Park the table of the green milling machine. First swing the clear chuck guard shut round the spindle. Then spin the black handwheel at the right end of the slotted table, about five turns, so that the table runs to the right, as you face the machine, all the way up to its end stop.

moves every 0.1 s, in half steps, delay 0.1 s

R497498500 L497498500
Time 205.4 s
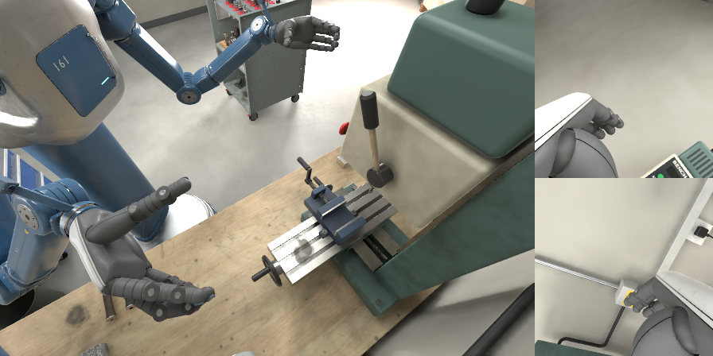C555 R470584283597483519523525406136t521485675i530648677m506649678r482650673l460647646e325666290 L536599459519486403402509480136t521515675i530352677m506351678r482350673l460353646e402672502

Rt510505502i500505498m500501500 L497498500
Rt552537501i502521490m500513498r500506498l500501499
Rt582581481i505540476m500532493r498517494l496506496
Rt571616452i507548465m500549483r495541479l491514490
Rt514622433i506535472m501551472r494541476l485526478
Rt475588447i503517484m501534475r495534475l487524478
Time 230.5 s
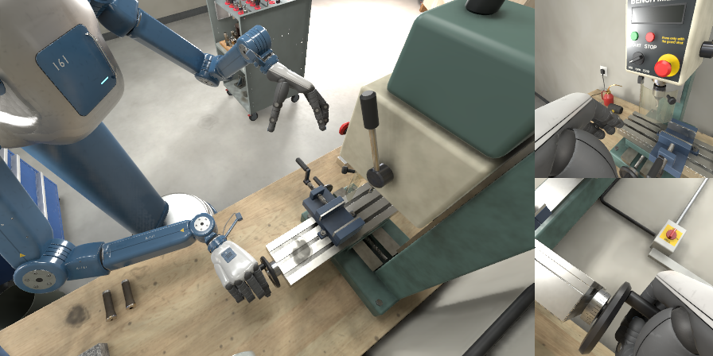C555 R494702285550567445545426450000t530562614i524573673m509562606r486557594l469555584e341670298 L522637397503582442400507505136t521516675i530351677m506351678r482350673l460353646e431653507

R488578513i496498499 L496498502
R508564483i496497499m500500499
R526548453i496497498 L500498500
R542524427i496497498 L501498499
R545508417i495499499
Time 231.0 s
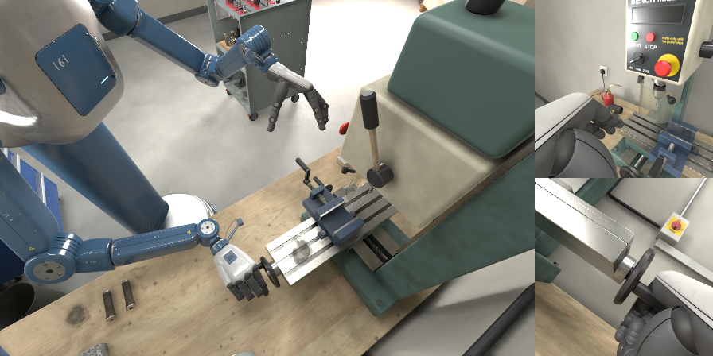C555 R494718285551566444544425451000t529563614i524572673m509562605r486557594l469555584e343672303 L522637397503582442400507505136t521516675i530351677m506351678r482350673l460353646e431653507

R530500440i495501500
R510498474
Rt501500500
hold
R501496493
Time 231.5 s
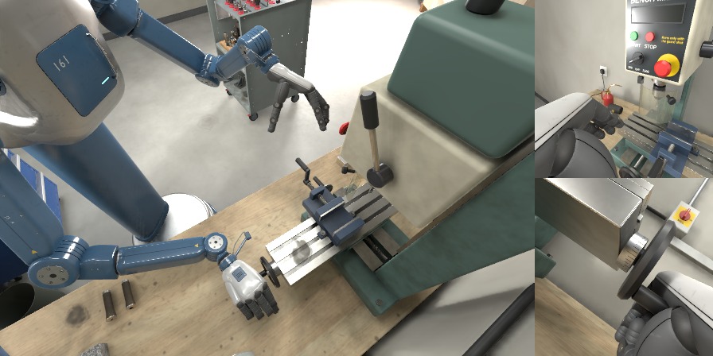C555 R500720274550566444544425451000t529563614i524572673m509562605r486557594l469555584e349670301 L523637397503582442400507505136t521516675i530351677m506351678r482350673l460353646e431653507

R516498471e523490486
R530498446e537484480
R531480445 L499498499
R521456459t500501500
R509432478
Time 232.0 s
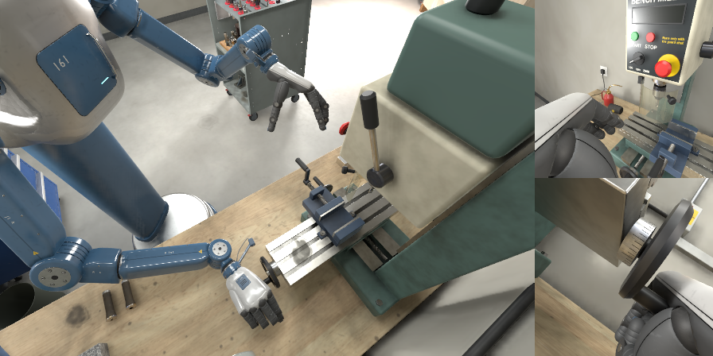C555 R505718267551565443544424452000t530562614i524572673m509562605r486557594l469555584e353668297 L523637397503582442400507505136t521516675i530351677m506351678r482350673l460353646e431653507

R502412491
R495406506e490486475
R488410516e490488478
R483422525
R478438536t499501499
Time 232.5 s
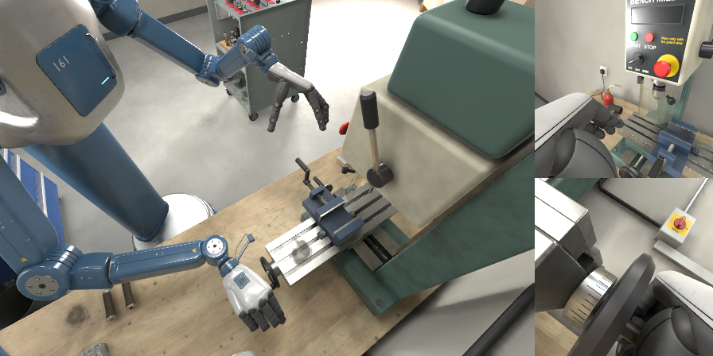C555 R505701267551565444544424452000t530562615i524572673m509562605r486557594l469555584e350666292 L522637397503582442400507505136t521516675i530351677m506351678r482350673l460353646e431653507

R471450550
R467464551
R470488548t500501498
R474512544
R474540544t500498499e493512520 L497498503
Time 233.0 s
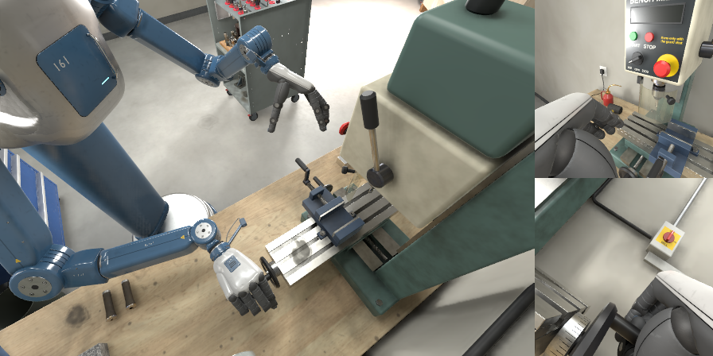C555 R499691275551566444544425451000t529565614i524573673m509562605r486557594l469555584e344667293 L523637396503582442400507505136t521516675i530351677m506351678r482350673l460353646e431653507

R471566547e490516526
R470586548t501498500m500496504e489520536
R472582542t501499500m500498502e492522539
R479576529m500499500e500516533 L499496501
R488578513m500500499e510510525
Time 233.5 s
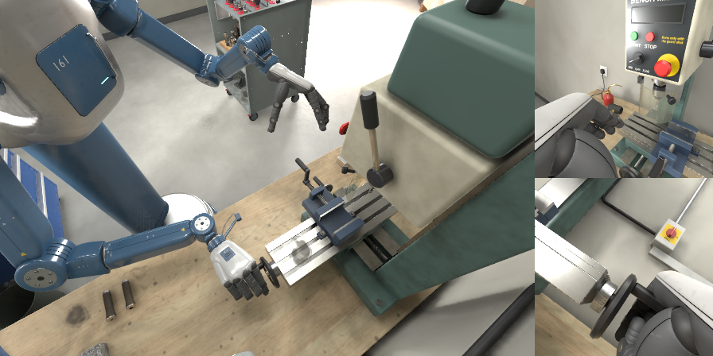C555 R492707287550567445544425450000t530563614i524574673m509562607r486557594l469555584e340671301 L523637397503582442400507505136t521516675i530351677m506351678r482350673l460353646e432653507

R508564483i496497499
R526546453i496497498
R542524427
R548508414i495499499
R547502416i495501500
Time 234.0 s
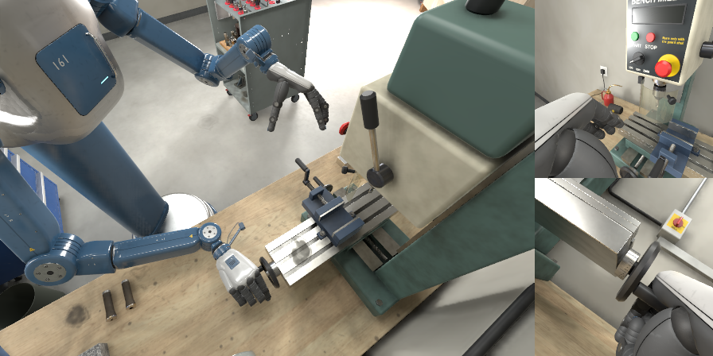C555 R496719281551566444544425451000t530563614i525571672m509562605r486557594l469555584e345671302 L522637397503582442400507505136t521516675i530351677m506351678r482350673l460353646e431653507

R540498426
R530478443
R519454461e517482472
R509432478e503484470
R502412491t500501500e494486471
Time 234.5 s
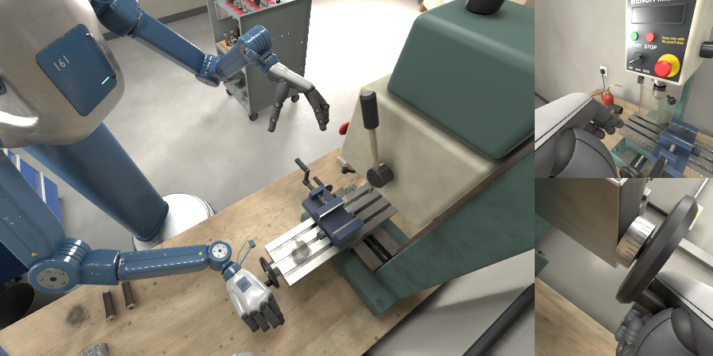C555 R505716265551565443544424452000t530562614i524573673m509562606r486557594l469555584e352667295 L523637397503582442400507505136t521516675i530351677m506351678r482350673l460353646e431653507

R495408506e490488475
R489410512
R483422525
R479438535t499501499
R475456542
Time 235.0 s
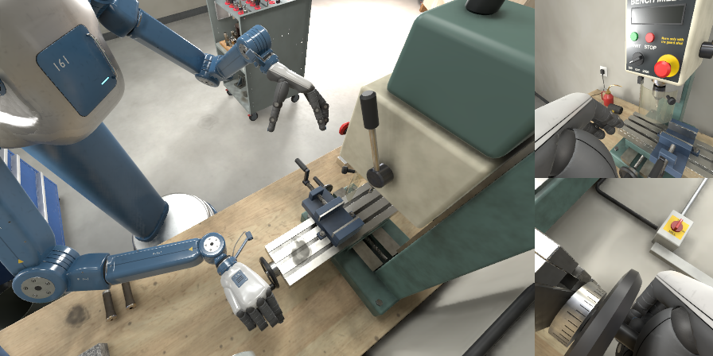C555 R504698267551565444544424452000t530562615i524573673m509562606r486557594l469555584e348666291 L522637397503582442400507505136t521516675i530351677m506351678r482350673l460353646e431653507

R475472539
R481486526t500501498
R490494518 L497498503
Rt501498499
hold
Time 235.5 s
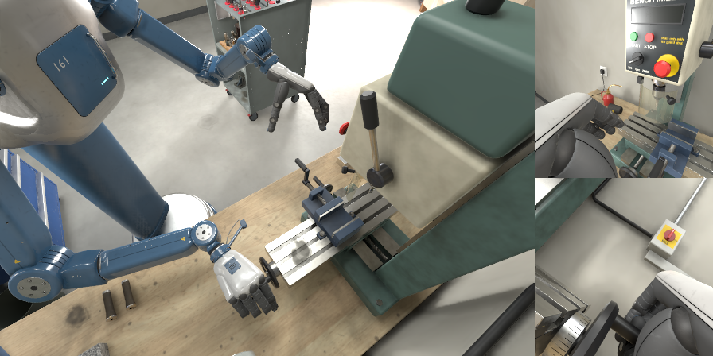C555 R500692273550566445544425451000t529565614i524573673m509562605r486557594l469555584e345666292 L522637397503582442400507505136t521516675i530351677m506351678r482350673l460353646e431653507

hold
R495500509t500497499
R494500513
R491500516t500496500
R490500520
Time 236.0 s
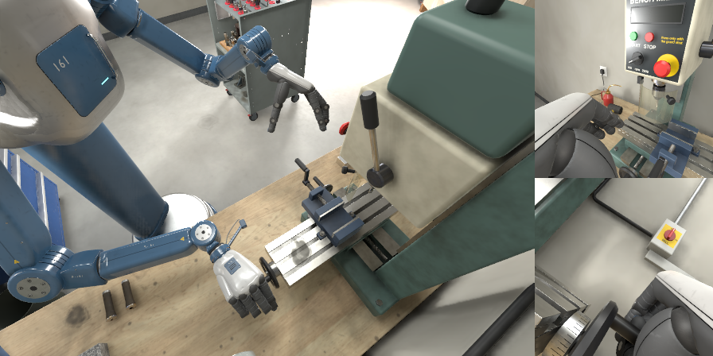C555 R499692274550567445544425450000t530565614i524573673m509562605r486557594l469555584e345666292 L523637396503582443400507505136t521516675i530351677m506351678r482350673l460353646e431653507

R488502522
R488502522t500496499
R488504519 L497498503
R490506518 L497498503
R490506518m500499501e503502503
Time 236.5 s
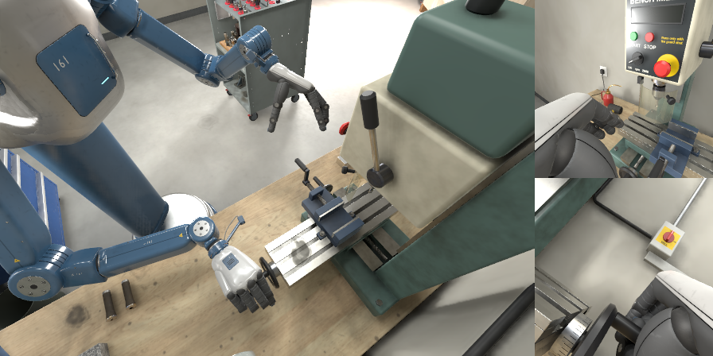C555 R498691277550567445545426450000t530562614i524573673m509562605r486557594l469555584e344667293 L523637397503582442400507505136t521516675i530351677m506351678r482350673l460353646e431653507

R488504516t501498499
R488504516t501499498
R487504520
R497496503500500500500
Rt500499497m500497501
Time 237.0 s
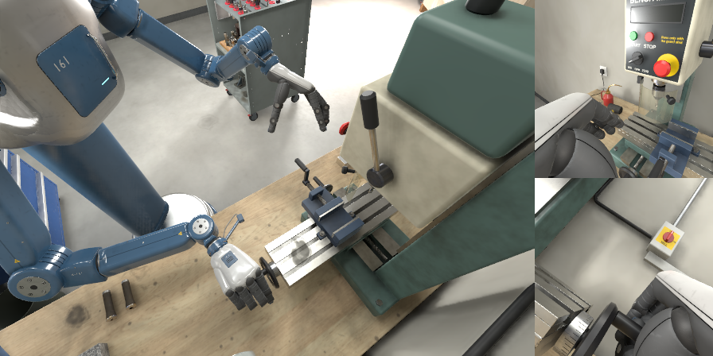C555 R497692278549568445545426450000t530562615i524573673m509564606r486557594l469555584e343667293 L523637396503582443400507505136t521516675i530351677m506351678r482350673l460353646e431653507

R497494503
Rm500500499
Rt500501497
R496498504
R496500502
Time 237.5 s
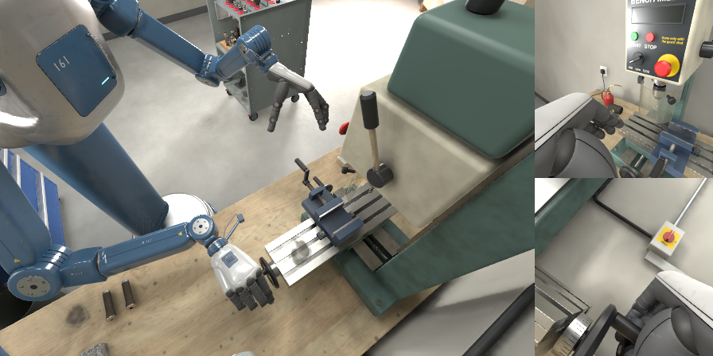C555 R497691278549568446545426449000t530562614i524573673m509562606r486557594l469555584e344667293 L522637397503582442400507505136t521516675i530351677m506351678r482350673l460353646e431653507

R497510494499500499500
R495520482497500497500t500501498
R486528468
R470528459497500500500t500501499
R450514457t501500500e459484468
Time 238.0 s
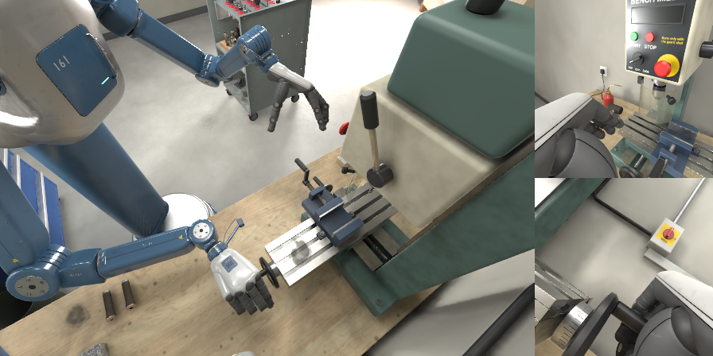C555 R496695274550567445544425450000t530563614i524573673m509562606r486557594l469555584e342667292 L522637397503582442400507505136t521516675i530351677m506351678r482350673l460353646e431653507

R430500464t501500500e443478462
R418478480t500499500e433476464
R416462497t499500500e432478468
R423450511e439480475
R430452518e448480480
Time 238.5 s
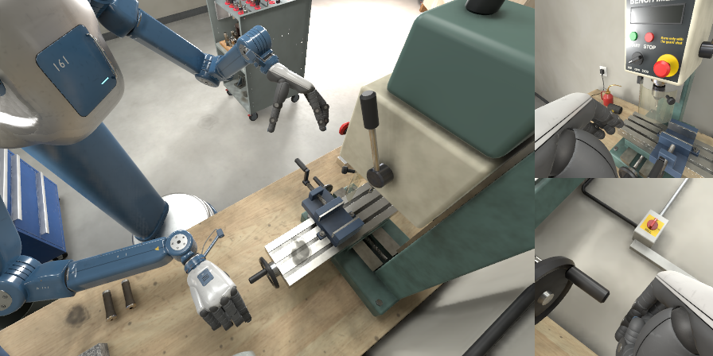C555 R479693267550566445545425451000t530562614i524573673m509562606r486557594l469555584e326661283 L522637396503582442400507505136t521516675i530351677m506351678r482350673l460353646e431653507

R442454520
R451460518
R461468516
R471474511
R483484506
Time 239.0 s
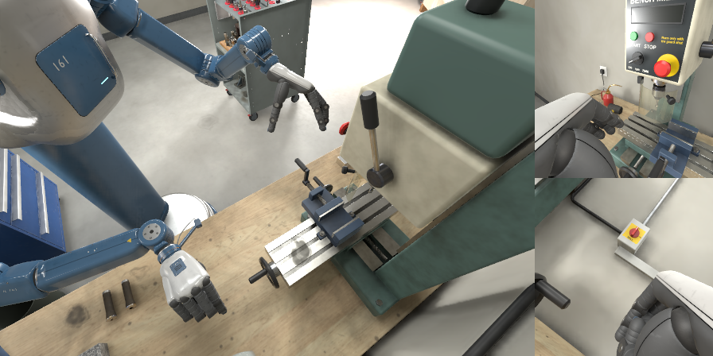C555 R465683271550566445545425451000t529563614i524573673m509562606r486557594l469555584e314656279 L522637397503582442400507505136t521516675i530351677m506351678r482350673l460353646e431653507

hold
hold
hold
hold
Ri496498499
